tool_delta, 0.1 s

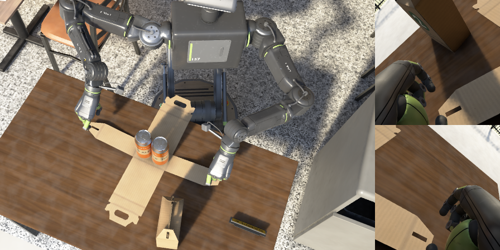R -290 1421 700, 0 100 0, -42 0 -91, 30, tips 15 16 111, 15 79 113, 6 43 75, -10 40 66, -21 39 60. L 171 1421 490, 0 100 0, 42 0 91, 24, tips 16 -20 106, 16 -74 108, 6 -44 63, -10 -42 56, -22 -42 51. Base. Camera 1511, 5 90 44, 100 -5 0

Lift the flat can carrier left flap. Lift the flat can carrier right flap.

R500500500500500500507t499494502i499504502m500500500r500500500l500500501 L499500500500500500511t499509506i499492506m500501506r500501504l500500503 B500500500
